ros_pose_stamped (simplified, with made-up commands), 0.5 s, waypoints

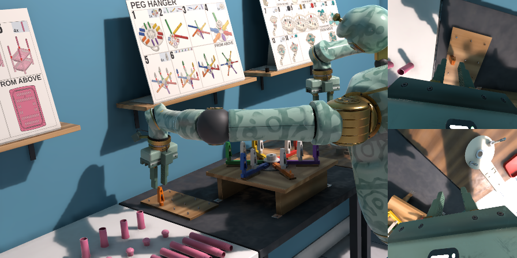R 468 -263 191, 1 -1 -100, -54 -84 0, 40. L 671 375 86, 17 -2 -99, -3 -100 1, 28. Base. Camera -442 1325 610, 68 -69 -24, -72 -69 -9
right_pose: {position: {x: 0.4682, y: -0.2628, z: 0.1905}, orientation: {x: 0.960, y: -0.281, z: 0.006, w: 0.002}}
right_gripper: {position: 0.0401}
left_pose: {position: {x: 0.6710, y: 0.3748, z: 0.0858}, orientation: {x: 0.996, y: -0.013, z: 0.086, w: 0.007}}
left_gripper: {position: 0.0282}
base: {forward: 0.0000, left: 0.0000, turn_left: 0.000}

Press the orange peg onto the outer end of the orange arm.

right_pose: {position: {x: 0.4683, y: -0.2628, z: 0.1904}, orientation: {x: 0.960, y: -0.281, z: 0.006, w: 0.002}}
left_pose: {position: {x: 0.6735, y: 0.3729, z: 0.0258}, orientation: {x: 0.996, y: -0.013, z: 0.094, w: -0.002}}
